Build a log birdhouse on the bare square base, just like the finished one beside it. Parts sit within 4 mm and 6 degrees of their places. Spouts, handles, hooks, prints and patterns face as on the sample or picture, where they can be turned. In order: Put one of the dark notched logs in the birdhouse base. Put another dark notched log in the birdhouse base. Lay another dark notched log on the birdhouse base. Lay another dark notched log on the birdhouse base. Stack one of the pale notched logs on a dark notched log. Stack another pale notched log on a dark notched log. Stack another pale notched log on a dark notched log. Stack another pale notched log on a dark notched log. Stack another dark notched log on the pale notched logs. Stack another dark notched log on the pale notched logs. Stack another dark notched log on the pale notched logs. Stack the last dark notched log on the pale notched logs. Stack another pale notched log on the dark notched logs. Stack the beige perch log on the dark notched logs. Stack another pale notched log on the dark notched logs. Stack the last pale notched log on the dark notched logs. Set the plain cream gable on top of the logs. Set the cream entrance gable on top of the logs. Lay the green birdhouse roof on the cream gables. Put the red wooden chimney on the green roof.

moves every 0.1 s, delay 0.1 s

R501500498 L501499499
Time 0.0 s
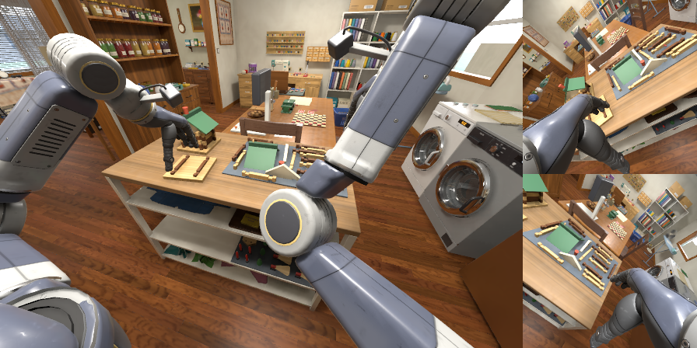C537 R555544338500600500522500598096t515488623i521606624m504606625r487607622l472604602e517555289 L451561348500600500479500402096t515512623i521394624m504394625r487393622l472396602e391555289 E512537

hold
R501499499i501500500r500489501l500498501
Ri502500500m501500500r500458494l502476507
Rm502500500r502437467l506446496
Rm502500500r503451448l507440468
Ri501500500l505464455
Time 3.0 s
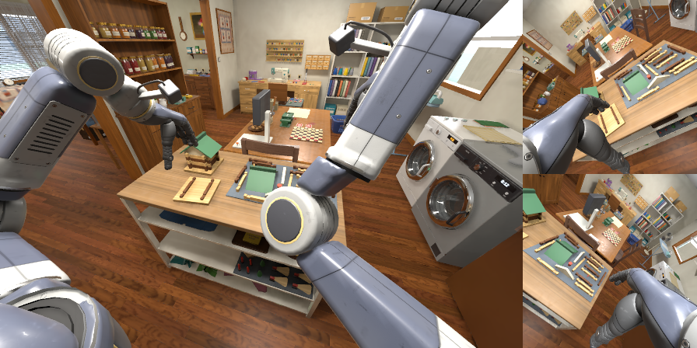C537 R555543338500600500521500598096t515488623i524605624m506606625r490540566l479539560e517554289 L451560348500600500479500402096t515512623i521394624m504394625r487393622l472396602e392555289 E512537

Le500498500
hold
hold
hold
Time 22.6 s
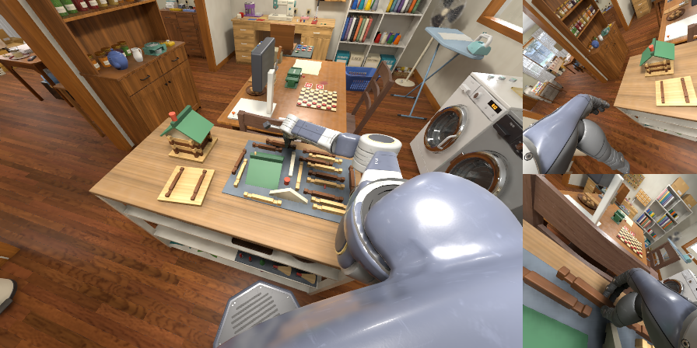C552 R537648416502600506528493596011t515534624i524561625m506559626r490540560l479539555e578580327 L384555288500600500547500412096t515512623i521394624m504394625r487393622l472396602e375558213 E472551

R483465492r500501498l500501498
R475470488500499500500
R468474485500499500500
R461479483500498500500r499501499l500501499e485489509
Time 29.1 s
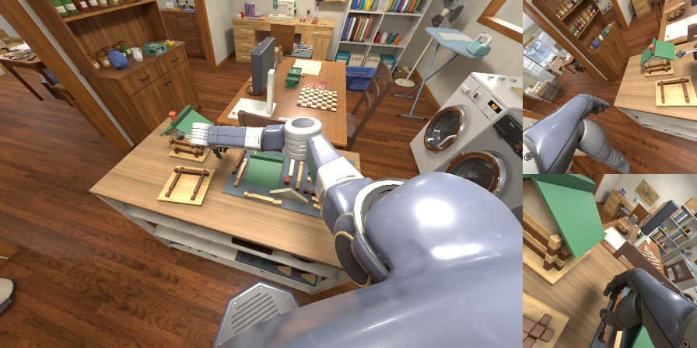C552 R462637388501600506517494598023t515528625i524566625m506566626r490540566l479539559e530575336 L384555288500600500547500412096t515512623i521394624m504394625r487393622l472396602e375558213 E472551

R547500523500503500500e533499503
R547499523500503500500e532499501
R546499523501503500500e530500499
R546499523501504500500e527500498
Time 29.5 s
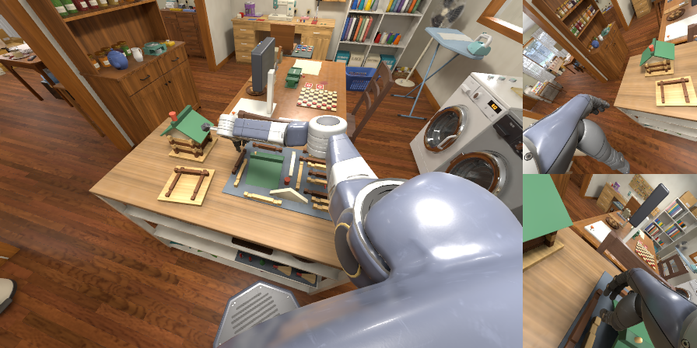C552 R480637397502600506521494598023t515528625i524566625m506566626r490540566l479539559e546574337 L384555288500600500547500412096t515512623i521394624m504394625r487393622l472396602e375558213 E472551

R546500523500504500500e525500497
R546500523500503500500e523500497
R544503523501503500500e520501496
R542507522501503500500e515504496
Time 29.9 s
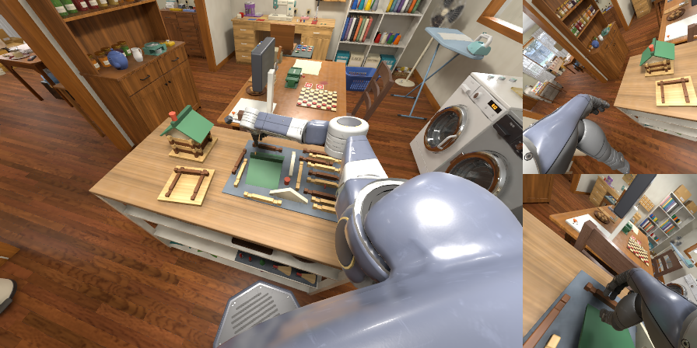C552 R502637409502600506527493596023t515528625i524566625m506566626r490540566l479539559e558574335 L384555288500600500547500412096t515512623i521394624m504394625r487393622l472396602e375558213 E472551

R535512517e511506496
R524517511
R513517505
R505513501
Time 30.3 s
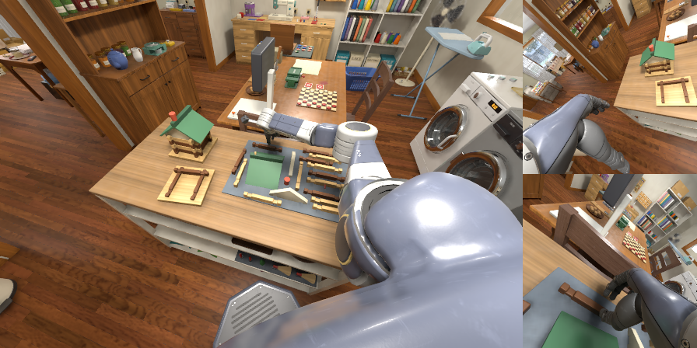C552 R516644416502600507529493596023t515528625i524566625m506566626r490540566l479539559e563577333 L384555288500600500547500412096t515512623i521394624m504394625r487393622l472396602e375558213 E472551

R501507499
R500502499
hold
R500499499
hold
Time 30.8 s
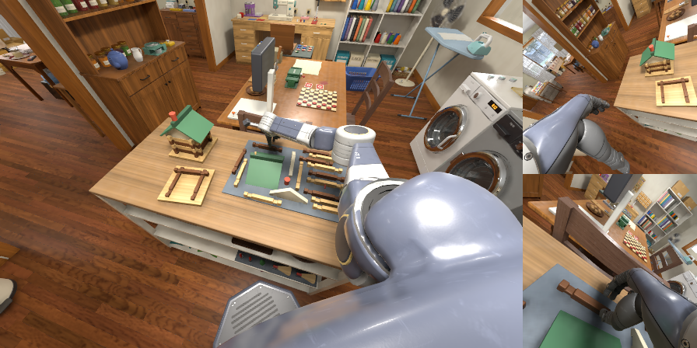C552 R516647416502600507529493596023t515528625i524566625m506566626r490540566l479539559e563579333 L384555288500600500547500412096t515512623i521394624m504394625r487393622l472396602e375558213 E472551

hold
R500502498500501500500
R500505498
R500509498
R500511498
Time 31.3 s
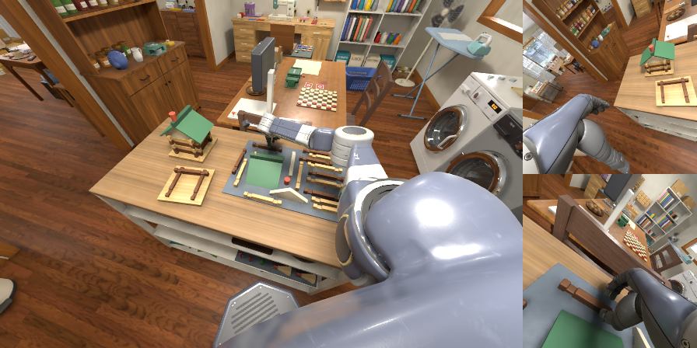C552 R516648416502600507529493595023t515528625i524566625m506566626r490540566l479539559e563579333 L384555288500600500547500412096t515512623i521394624m504394625r487393622l472396602e375558213 E472551

R500510498
R501508499
R501505499
R501503499
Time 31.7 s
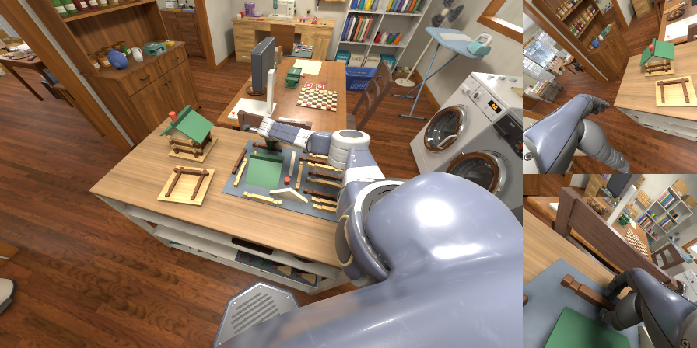C552 R516652416502600507529493595023t515528625i524566625m506566626r490540566l479539559e562582332 L384555288500600500547500412096t515512623i521394624m504394625r487393622l472396602e375558213 E472551

hold
R500500499
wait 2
Rt500505500i500496500m500495500
Rt500506500i500495500
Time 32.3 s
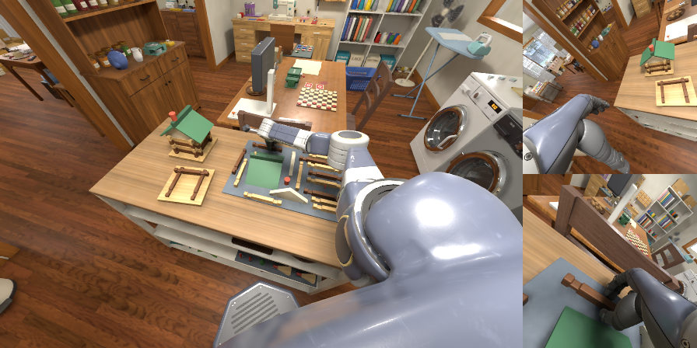C552 R516654416502600507529493595023t515528625i524566625m506566626r490540566l479539559e561583332 L384555288500600500547500412096t515512623i521394624m504394625r487393622l472396602e375558213 E472551

Rt500506500i500495500m500494500
Rt500505500i500495500m500494500
Rt500502499i500499499m500499499
Rt501508497i499497499m500497498r500500499l500500499
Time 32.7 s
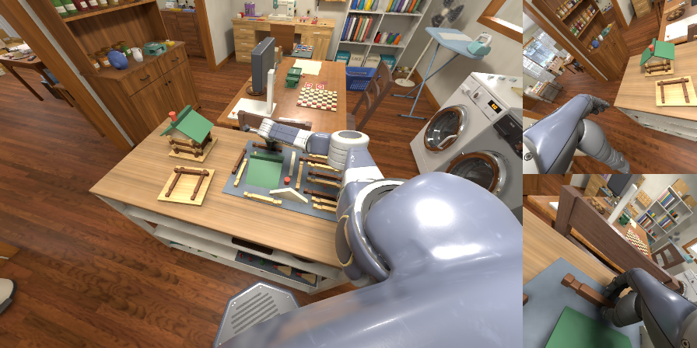C552 R516654416502600507529493595014t515532625i524561626m506561626r490540566l479539559e561582332 L384555288500600500547500412096t515512623i521394624m504394625r487393622l472396602e375558213 E472551

Rt501514495i498495498m500495497r500500497l500500497
Rt501517495i498492498m499493497
R501498499t501515495r500500497l501500497
R501493499i499492497m499492496r500500497
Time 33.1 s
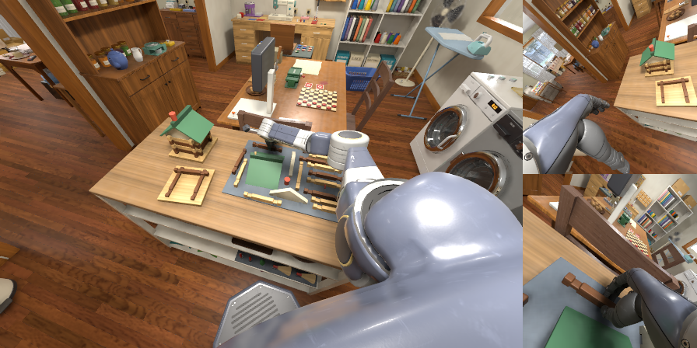C552 R516654416502600507529493595011t515534624i523561625m506561625r490540564l479539557e561583332 L384555288500600500547500412096t515512623i521394624m504394625r487393622l472396602e375558213 E472551

R501486499m500492497r500500497l501501498
R500475498r500500497l500500498e504486503
R497466497e504482504
R494463494499500500500r500501497l500500498e502483504
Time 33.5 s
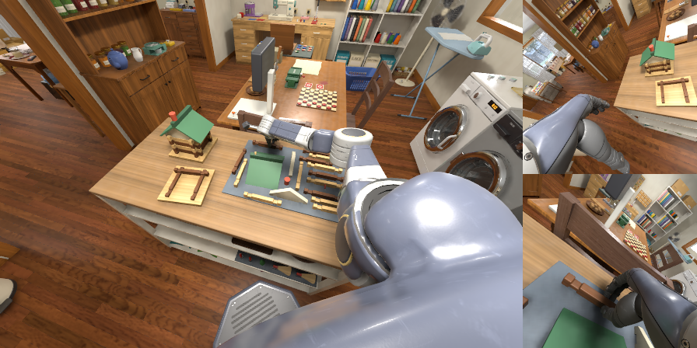C552 R516648415502600507529493595011t515534624i523560625m506560625r490540560l479540554e563579333 L384555288500600500547500412096t515512623i521394624m504394625r487393622l472396602e375558213 E472551

R489464490e501483503
R483466486500499500500e499485503
R478470482r499501498l500501499e495485504
R474475478500498500500
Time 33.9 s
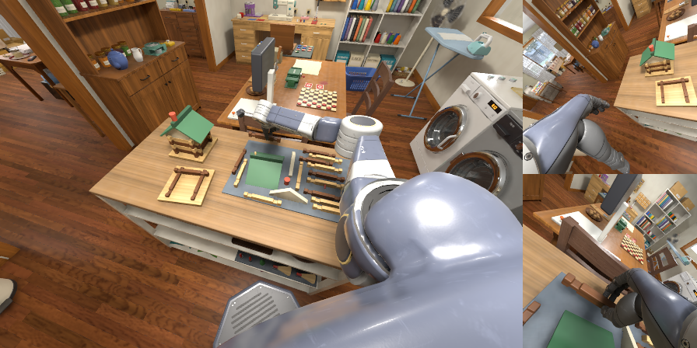C552 R512634413502600506529493595011t515534624i523560625m506560625r491541558l479540552e564572334 L384555288500600500547500412096t515512623i521394624m504394625r487393622l472396602e375558213 E472551

R470478475499498500500
R465482472499498500500r500502499l500501499
R462486470e479492505
R461489469500498500500e475494505
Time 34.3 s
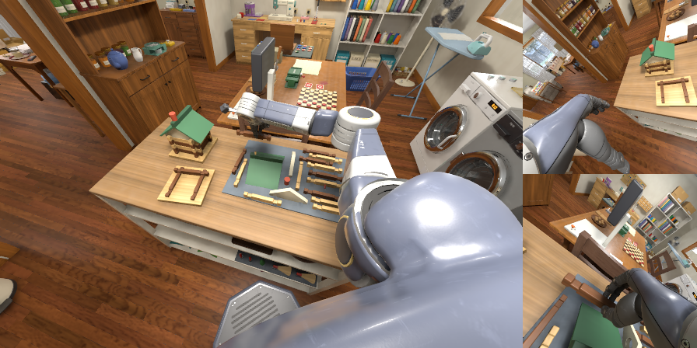C552 R497623401502600506526494596011t515534624i523560625m506560625r490542556l478541551e560568336 L384555288500600500547500412096t515512623i521394624m504394625r487393622l472396602e375558213 E472551

R460492468500498500500e472498504
R459495467500498500500e469499503
R459497467500498500500e466498502
R460498467499498500500e466500500
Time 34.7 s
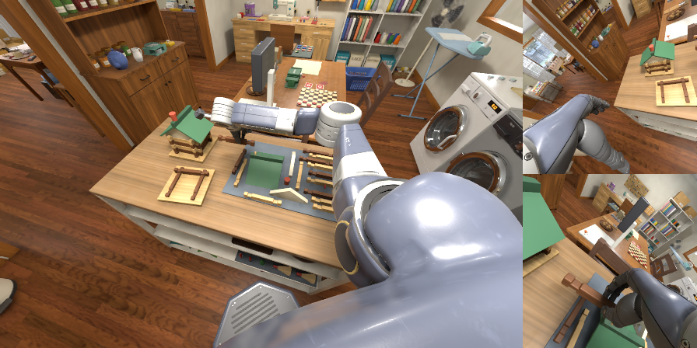C552 R479619388502600507524493597011t515534624i523560625m506560625r490543556l478541551e549566338 L384555288500600500547500412096t515512623i521394624m504394625r487393622l472396602e375558213 E472551

R460499467499498500500e464501498
R459500467500498501500e462501496
R459502467500498501500e462501494
R460504468499498500500
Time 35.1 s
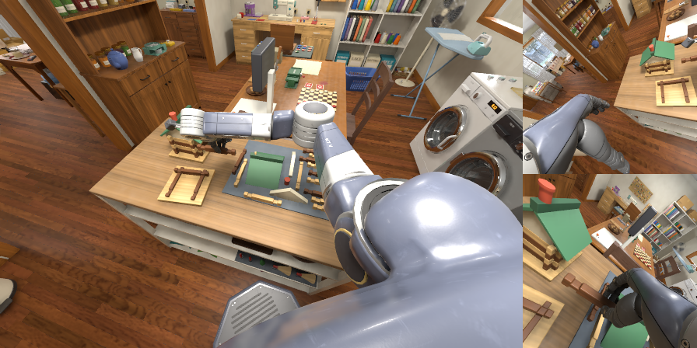C552 R460619373501600506521494598011t515534624i523560625m506560625r490543556l478541551e533566337 L384555288500600500547500412096t515512623i521394624m504394625r487393622l472396602e375558213 E472551

R460505468500498500500
R461509468500498500500
R462513469500498500500e461506482
R466517471500498501500e463507481
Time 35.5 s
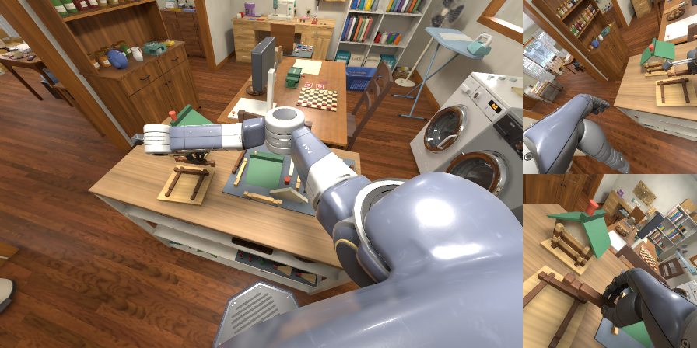C552 R442621360501600506518494598011t515534624i523560625m506560625r490543556l478541551e515567333 L384555288500600500547500412096t515512623i521394624m504394625r487393622l472396602e376557213 E472551

R470521475500498501500e467510480
R477526480e473514481
R483527486e480513483
R491528491
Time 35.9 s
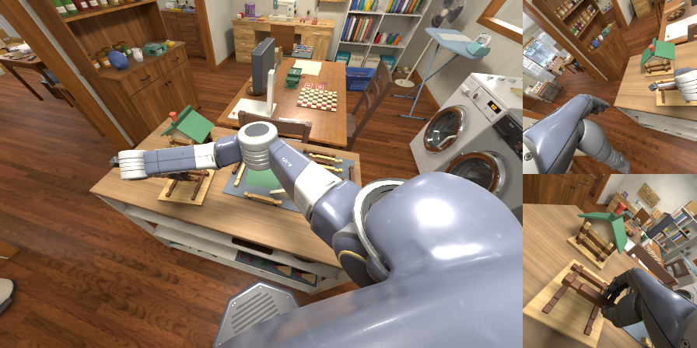C552 R428632349501600505516494599011t515534624i523560625m506560625r490543556l478541551e502572324 L385556288500600500547500412096t515512623i521394624m504394625r487393622l472396602e376558213 E472551

R496527495
R500520498
R501511500
R502505500
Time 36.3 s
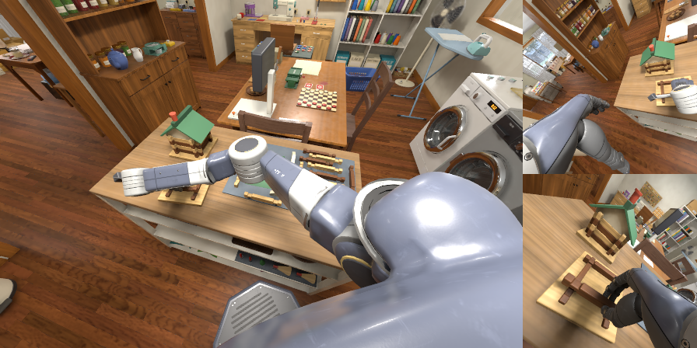C552 R425643346501600506516494599011t515534624i523560625m506560625r490543556l478541551e498578320 L385556288500600500547500412096t515512623i521394624m504394625r487393622l472396602e376558213 E472551

hold
hold
hold
hold
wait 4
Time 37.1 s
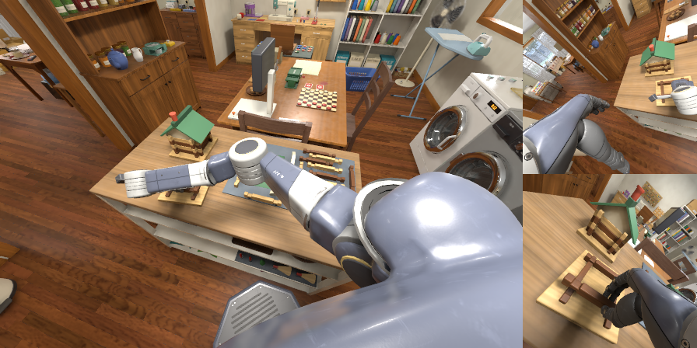C552 R425645346501600506515494599011t515534624i523560625m506560625r490543556l478541551e498579320 L385556288500600500547500412096t515512623i521394624m504394625r487393622l472396602e376558213 E472551

R502499500
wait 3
R501502499500499500500
R501506499
R502509499
R502510499500499501500
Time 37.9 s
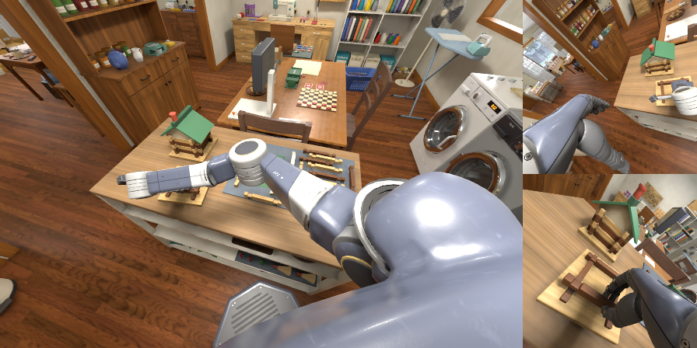C552 R425646346501600505515494599011t515534624i523560625m506560625r490543556l478541551e498579319 L385556288500600500547500412096t515512623i521394624m504394625r487393622l472396602e376558213 E472551

R501510499
R501508499
R501505499
R501504499
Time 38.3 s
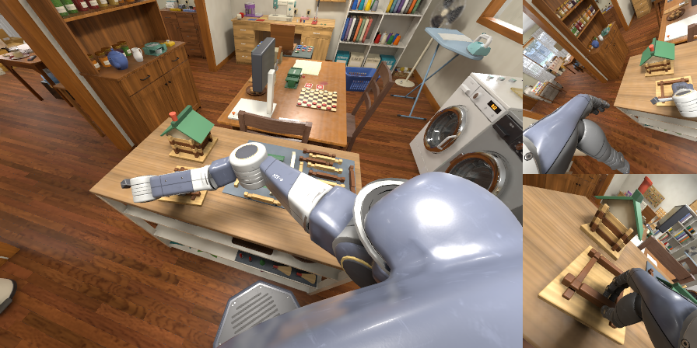C552 R425651346500600505514495599011t515534624i523560625m506560625r490543556l478541551e498582319 L385556288500600500547500412096t515512623i521394624m504394625r487393622l472396602e376558213 E472551

hold
R502500500
R502500500
hold
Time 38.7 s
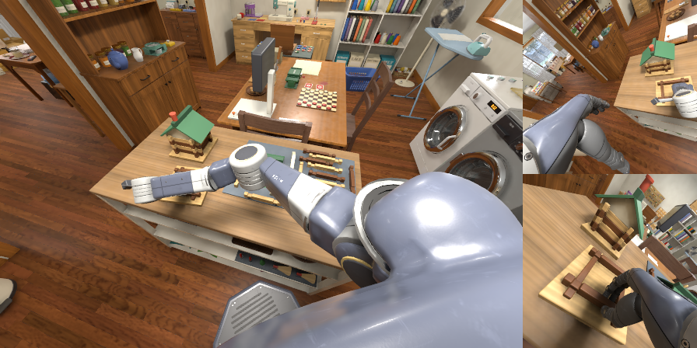C552 R425652346500600505514495599011t515534624i523560625m506560625r490543556l478541551e498582318 L385556288500600500547500412096t515512623i521394624m504394625r487393622l472396602e376558213 E472551

hold
Rt500508498i500497499m500496498
Rt500499500i500499500m500499500
Rt500499500i500501500m500502500
Rt500498500i500503500m500503500
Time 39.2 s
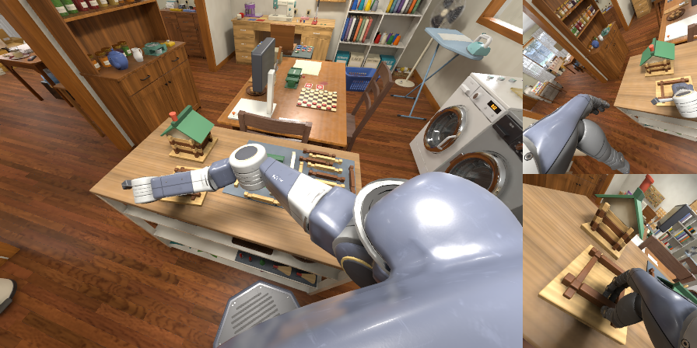C552 R425652346500600505514495599012t515533624i524561625m506560625r490543556l478541551e498582318 L385556288500600500547500412096t515512623i521394624m504394625r487393622l472396602e376558213 E472551

Rt500497500i500504500m500504500
hold
Rt500497500m500502500r500499502l500499501
Rr500496504l501498505
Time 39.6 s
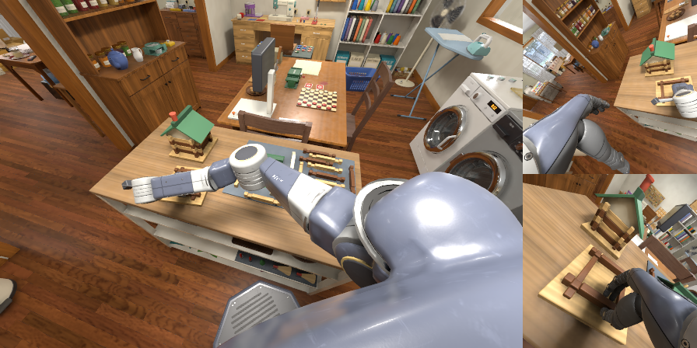C552 R425652346500600505514495599020t515530624i524564625m506564625r490543556l478541551e498583318 L385556288500600500547500412096t515512623i521394624m504394625r487393622l472396602e376558213 E472551

Rm500501500r500499505l500499504
Ri500501500r500499503l500499503
R501496499r500501504l501499504
R501489499l501499504e498492502
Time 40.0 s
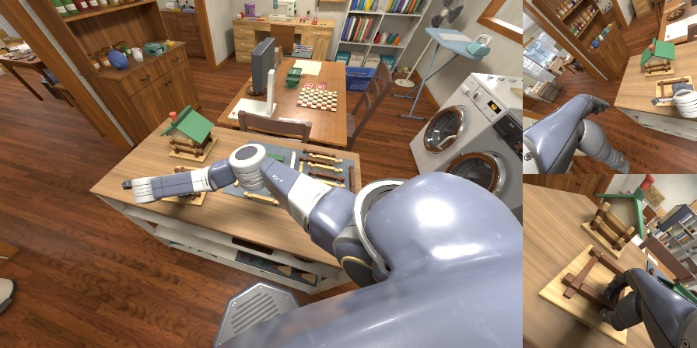C552 R425652346500600505514495599022t515528624i524565625m506566625r490541561l478540555e498583318 L385556288500600500547500412096t515512623i521394624m504394625r487393622l472396602e376558213 E472551

R504480501r500501503
R507470502r500500502
R514466504500499500500l500500501
R522466506500497500500r500499501
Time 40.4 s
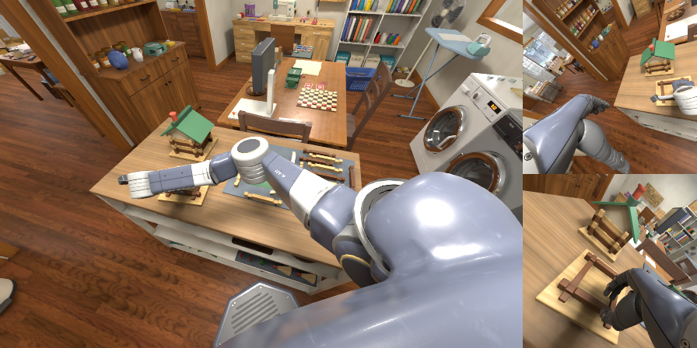C552 R426644347500600506514495599023t515528624i524566625m506566625r490541564l479539559e500578321 L385556288500600500547500412096t515512623i521394624m504394625r487393622l472396602e376558213 E472551

R532471510500495500500r500499501e535485525
R541477513500493500500e544486526
R547483515500490499500e553489524
R550488516500488499500e558493519
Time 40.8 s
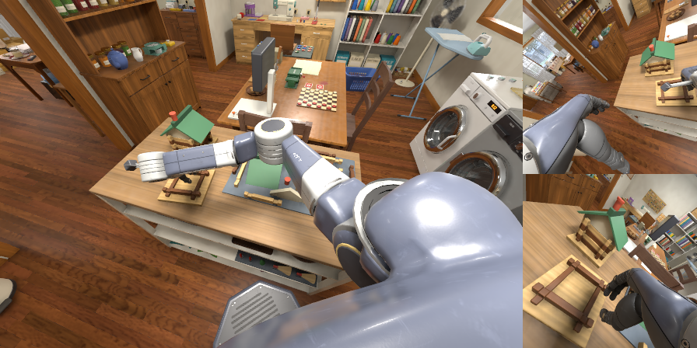C552 R436632350499600506508494600023t515528624i524566625m506566625r490540566l479539559e515572332 L385555288500600500547500412096t515512623i521394624m504394625r487393622l472396602e376558213 E472551

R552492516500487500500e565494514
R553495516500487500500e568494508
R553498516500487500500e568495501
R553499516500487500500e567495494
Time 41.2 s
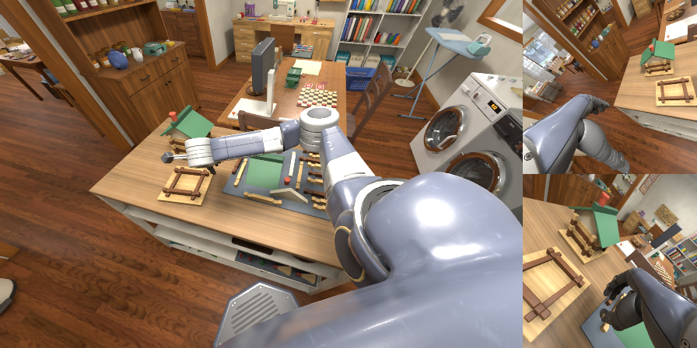C552 R461627358499600506487494599023t515528624i524566625m506566625r490540566l479539559e543569338 L384555288500600500547500412096t515512623i521394624m504394625r487393622l472396602e375558213 E472551

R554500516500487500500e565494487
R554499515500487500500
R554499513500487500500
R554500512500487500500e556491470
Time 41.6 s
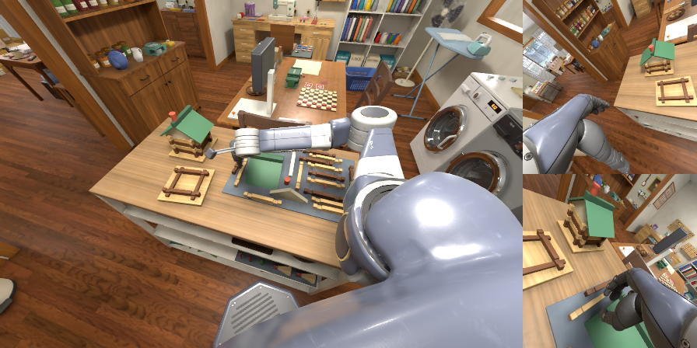C552 R484627365498600506467493594023t515528624i524566625m506566625r490540566l479539559e573566332 L384555288500600500547500412096t515512623i521394624m504394625r487393622l472396602e375558213 E472551

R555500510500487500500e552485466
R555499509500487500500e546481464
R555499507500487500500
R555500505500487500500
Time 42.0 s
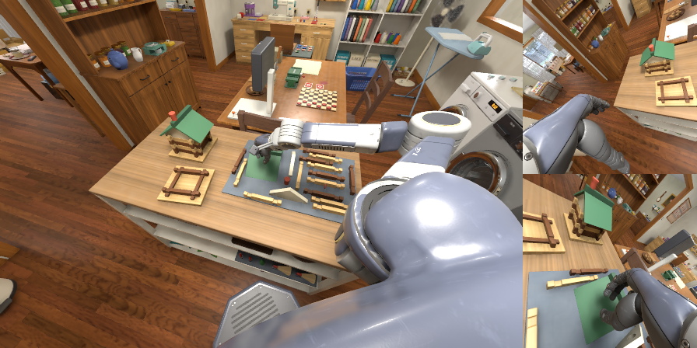C552 R508627369496600505449493586023t515528624i524566625m506566625r490540566l479539559e596560317 L384555288500600500547500412096t515512623i521394624m504394625r487393622l472396602e375558213 E472551

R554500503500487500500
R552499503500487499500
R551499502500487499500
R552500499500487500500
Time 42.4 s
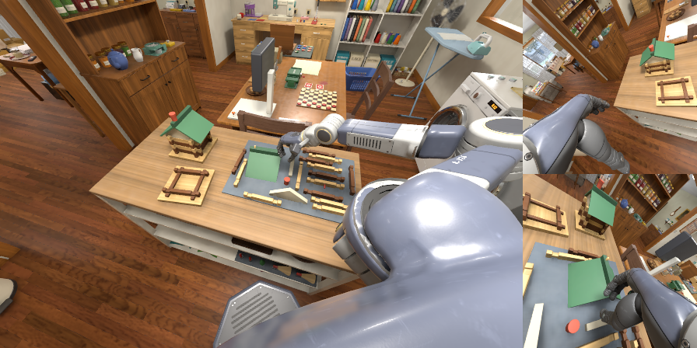C552 R531627371496600505434494575023t515528624i524566625m506566625r490540566l479539559e608554301 L384555289500600500547500412096t515512623i521394624m504394625r487393622l472396602e375558213 E472551

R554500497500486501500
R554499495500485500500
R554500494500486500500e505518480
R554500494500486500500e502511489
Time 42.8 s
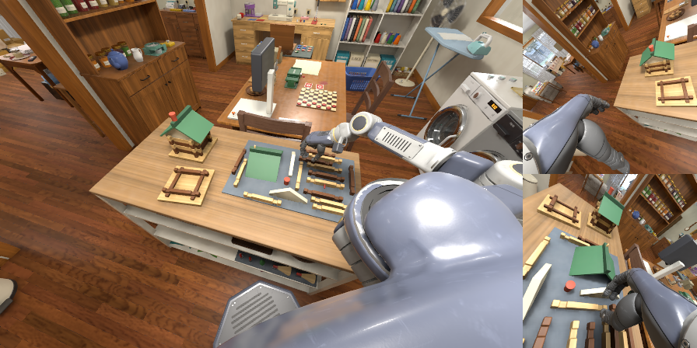C552 R552627371494600504422493562023t515528624i524566625m506566625r490540566l479539559e614567286 L384555289500600500547500412096t515512623i521394624m504394625r487393622l472396602e375558213 E472551

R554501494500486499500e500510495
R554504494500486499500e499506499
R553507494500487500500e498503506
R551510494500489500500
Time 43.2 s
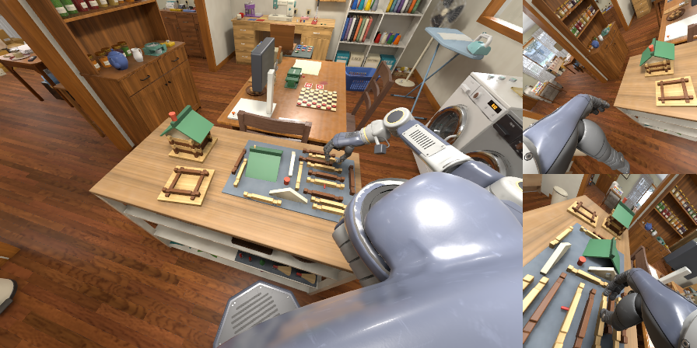C552 R576628368494600503411493545023t515528624i524566625m506566625r490540566l479539559e615572283 L384555289500600500547500412096t515512623i521394624m504394625r487393622l472396602e375558213 E472551

R548515494500491499500
R542521495500493499500
R533525496500496499500
R520528497500498499500e492510512
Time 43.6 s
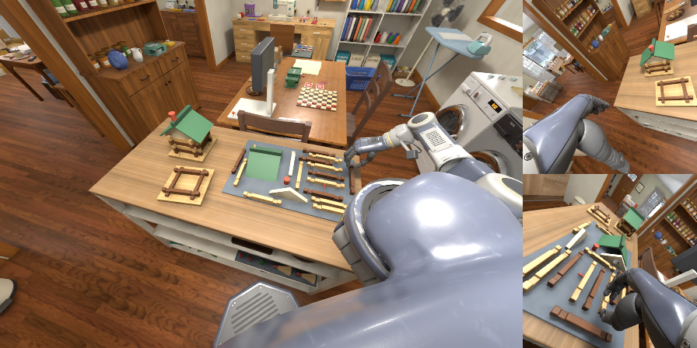C552 R598633366493600502405492530023t515528624i524566625m506566625r490540566l479539559e612575287 L384555289500600500547500412096t515512623i521394624m504394625r487393622l472396602e375558213 E472551

R510525498e494507511
R504518499
R501510499
R500504499
